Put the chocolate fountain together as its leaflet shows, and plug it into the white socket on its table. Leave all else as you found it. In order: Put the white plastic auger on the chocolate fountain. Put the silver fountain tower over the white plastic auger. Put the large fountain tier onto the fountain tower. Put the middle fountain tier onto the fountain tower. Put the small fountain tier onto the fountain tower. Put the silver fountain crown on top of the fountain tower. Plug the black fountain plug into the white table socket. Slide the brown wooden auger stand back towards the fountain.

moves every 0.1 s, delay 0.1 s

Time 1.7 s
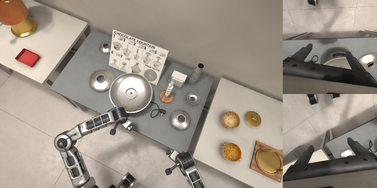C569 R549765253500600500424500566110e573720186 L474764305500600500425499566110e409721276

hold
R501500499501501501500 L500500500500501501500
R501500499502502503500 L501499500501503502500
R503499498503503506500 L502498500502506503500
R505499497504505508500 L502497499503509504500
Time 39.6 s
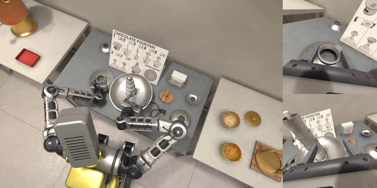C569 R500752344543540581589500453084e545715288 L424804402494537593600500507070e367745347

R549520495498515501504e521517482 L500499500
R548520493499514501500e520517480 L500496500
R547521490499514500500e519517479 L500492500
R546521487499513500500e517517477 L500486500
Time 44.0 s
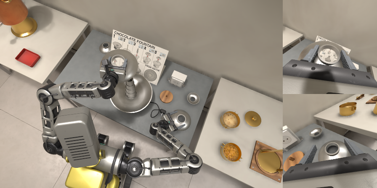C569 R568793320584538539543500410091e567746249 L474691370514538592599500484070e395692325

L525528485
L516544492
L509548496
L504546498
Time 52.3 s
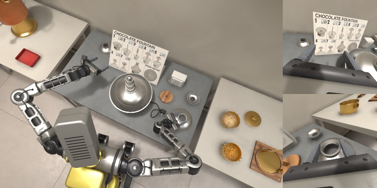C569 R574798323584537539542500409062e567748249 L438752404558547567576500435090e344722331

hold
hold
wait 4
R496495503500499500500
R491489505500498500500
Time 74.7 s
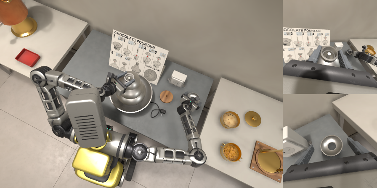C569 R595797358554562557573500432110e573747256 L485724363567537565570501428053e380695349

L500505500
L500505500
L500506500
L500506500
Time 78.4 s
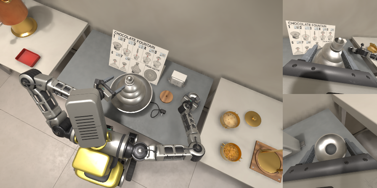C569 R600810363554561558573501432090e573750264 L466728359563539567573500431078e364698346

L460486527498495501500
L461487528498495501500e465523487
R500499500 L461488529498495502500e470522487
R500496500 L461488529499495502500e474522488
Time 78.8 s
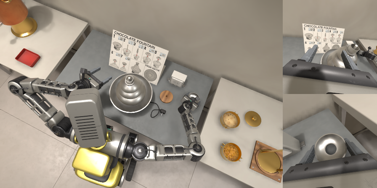C569 R600810363554561558573501432090e573750264 L449722370558542570577500436078e346709341

R500492500 L460489529499496501500
R500487500 L461489528499496501500
R500485500 L463489527499496501500
R500487500 L467490523499496501500
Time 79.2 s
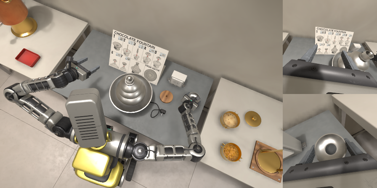C569 R600807363554561558573501432090e573749263 L431717383552545572581500441078e336719336

R500491500 L473492518499497501500
R500495500 L481495513499498501500
L488497509
L494498504
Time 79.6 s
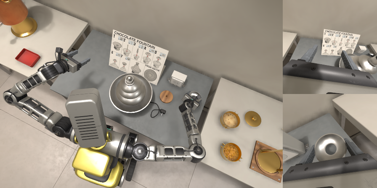C569 R600803363554561558573501432090e573748262 L419713392549547574583500445078e332724334

hold
L500500500
hold
R499499500
R495495501
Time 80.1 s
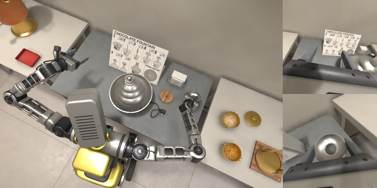C569 R600803363554561558573501432090e573748262 L417713393548547574584500445078e332725334

R490490501500499500500
R482483502500497500500
R474477503500496500500
R467471504500496500500
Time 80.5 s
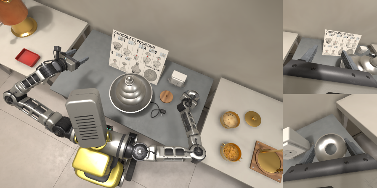C569 R593797364552561560575501434090e573748261 L417713393548547574584500445078e332725334

R463467504500495500500
R461465504500495501500
R460464504500495500500e499488508
R460464504500494500500
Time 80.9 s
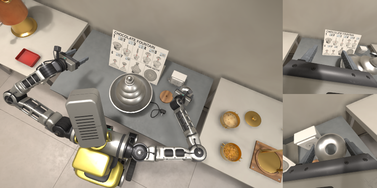C569 R577782365547561563580501439090e573745262 L417713393548547574584500445078e332725334

R460464503500494500500
R460465502500494500500
R460465503500494500500
R460465502500495500500
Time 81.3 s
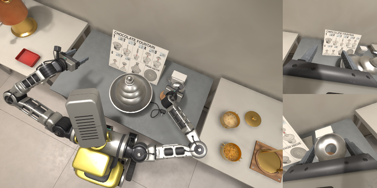C569 R559766367542561567585501447090e573740267 L417713393548547574584500445078e332725334

R460465502500495500500
R460465501500495500500
R459465501500495500500
R459465501500495501500e489474522
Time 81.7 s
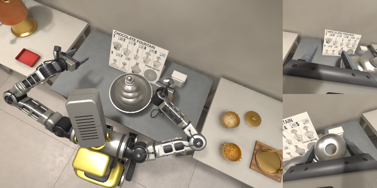C569 R541750367536561570589500454090e571732277 L417713393548547574584500445078e332725334

R460465500500495501500
R459466499500495500500
R459467499500495500500
R459466499500495500500
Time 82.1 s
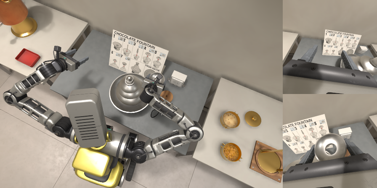C569 R522735367530562573592501461090e565721287 L417713393548547574584500445078e332725334

R458466499500495500500
R457468499500496500500e473470517
R457470498500496500500
R456474497501496500500
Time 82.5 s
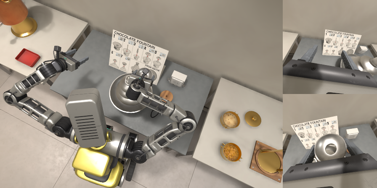C569 R503720367526562574594501467090e554708296 L417713393548547574584500445078e332725334

R458480498501496500500
R466494499500497500500
R477508499500498500500
R489514499
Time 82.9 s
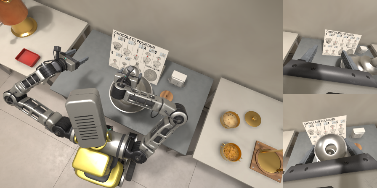C569 R487715366522561576596501472090e542700303 L417713393548547574584500445078e332725334

R497514500
R500508500
R500503500
R500500500
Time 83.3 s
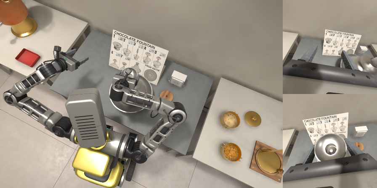C569 R485720365521561576596501472090e541701305 L417713393548547574584500445078e332725334

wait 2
R500500500
R500501500
R500504499
R500505499
R500505500
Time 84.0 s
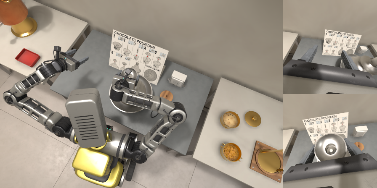C569 R485720365522561576596501472090e541701305 L417713393548547574584500445078e332725334

R500506500
R500506500
R500505500
R500505500
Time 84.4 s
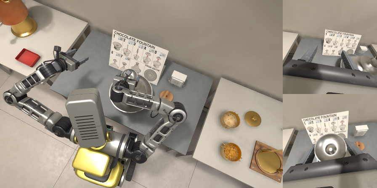C569 R485723365522561576596501472090e542702305 L417713393548547574584500445078e332725334

R500505500
R500505500
R500504500
R500503500
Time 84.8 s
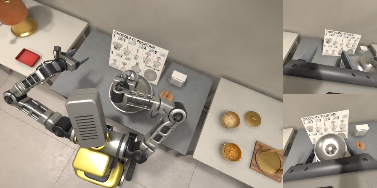C569 R485725365522561576596501472090e542703306 L417713393548547574584500445078e332725334

R500503500
hold
R500500500
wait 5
R500500500500500500520
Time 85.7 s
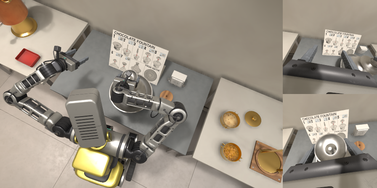C569 R485725365522561576596501472090e542703306 L417713393548547574584500445078e332725334

hold
hold
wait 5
R499497498
R499491496500499500500
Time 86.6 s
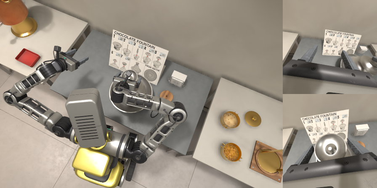C569 R485725365522561576596501472110e542703306 L417713393548547574584500445078e332725334

R498484493
R497477490500498500500
R503475488497498501494
R516477488492499501500e507494485
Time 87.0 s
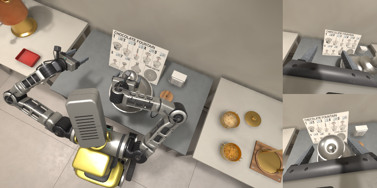C569 R484719362520561576597501474110e542701304 L417713393548547574584500445078e332725334

R530485491488500502487e512498483
R540496497485502503500e516503483
R545508502482503503494e516506485
R545516504482503504500e516511491
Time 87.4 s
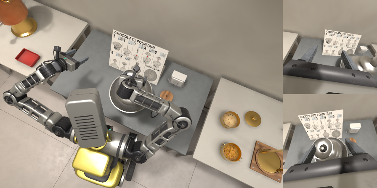C569 R496712359518574565597499474097e547700297 L417713393548547574584500445078e332725334

R542523503483503505494e516516496
R538532503483503505500e514514495
R534539502483503505494e512514496
R529543500483502505500e512518500
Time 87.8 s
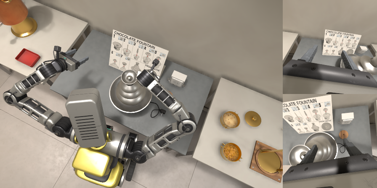C569 R514723360514590541595499470085e554706293 L417713393548547574584500445078e332725334

R526546498483502506494
R523547497483503507500
R521547495484503507494
R520548493484502507500e509521502
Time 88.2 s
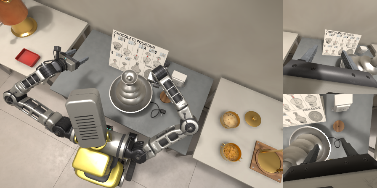C569 R526743359506599516594500467073e559715294 L417713393548547574584500445078e332725334

R519548491484502506500e508520501
R518547490484503506500e507521502
R518547488484503507500e506521502
R517547486485503507500
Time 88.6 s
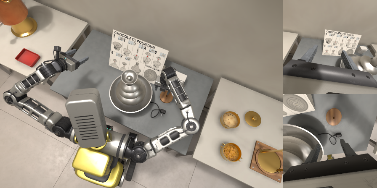C569 R535764356495599491593501463067e563725295 L417713393548547574584500445078e332725334

R515546485486503506500
R513546483487502505500
R509543483489502504500
R505537485492502502500e503513498
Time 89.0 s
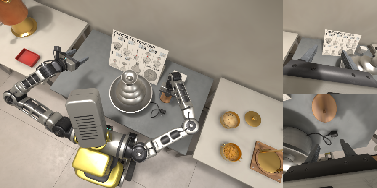C569 R542785349485594469591501459067e565735295 L417713393548547574584500445078e332725334

R503528488495501501500
R501519492497500501500
R501511495
R500504498
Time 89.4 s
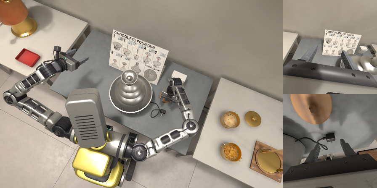C569 R543798343481590461591500458067e567740294 L417713393548547574584500445078e332725334

R500500500500500500500
hold
hold
R499504498500501500500
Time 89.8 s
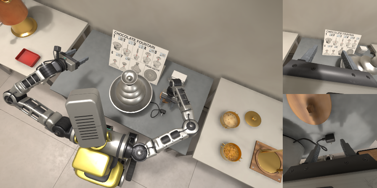C569 R543799343481590461591500457067e567741294 L417713393548547574584500445078e332725334

R498509496
R497515493500501500500
R497517492500501500496
R497516493
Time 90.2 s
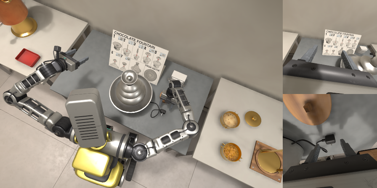C569 R543803341481590461590500456067e567742293 L417713393548547574584500445078e332725334

R497513494500501500495
R498511495
R498509496
hold
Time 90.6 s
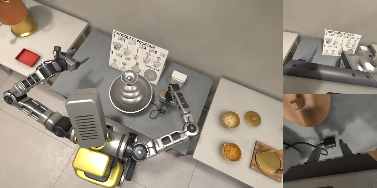C569 R542809338480590461589500455057e568745291 L417713393548547574584500445078e332725334

hold
R500500500500500500460
R500500500500500500460
R500500500500499500490
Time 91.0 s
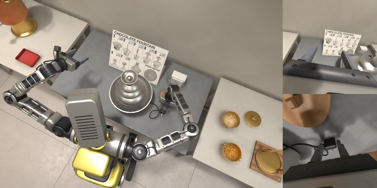C569 R541810338480590461589500455040e568745291 L417713393548547574584500445078e332725334

R500500500500499500490
R500500500500500500490
R500495500
R501490500
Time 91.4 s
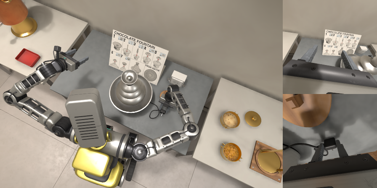C569 R541810338480590461590500456040e568745291 L417713393548547574584500445078e332725334

R500483500e500491499
R500480500e500490499
R500482500e500493499
R500487500
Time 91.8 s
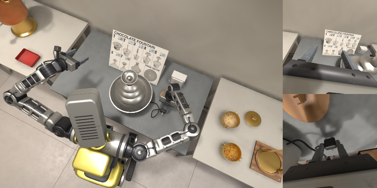C569 R541804338481590461590500456040e568742290 L417713393548547574584500445078e332725334

R500493500
R500498500
hold
hold
R501500501501499499500
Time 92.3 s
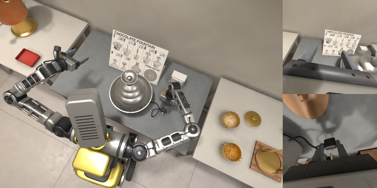C569 R541800338480590461590500456040e569741290 L417713393548547574584500445078e332725334

R502500502503498498500
R504501503506496496500
R505501504509494494500
R507501505511493493500
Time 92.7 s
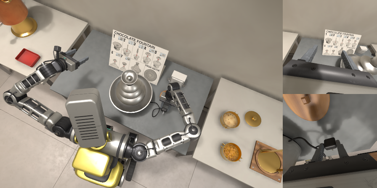C569 R543801339487593466592499460040e569741289 L417713393548547574584500445078e332725334

R508501506513492492500
R508501507513491491500
R508500508513491490500
R509500508513491491500
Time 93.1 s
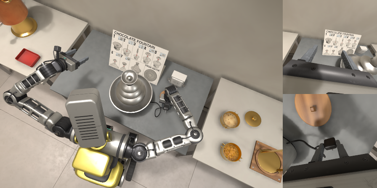C569 R546801342503599484595493471040e570740284 L417713393548547574584500445078e332725334

R508500507513491491500
R508500507513491491500
R508500508514491491500e503498484
R508499508514491491500e502500486
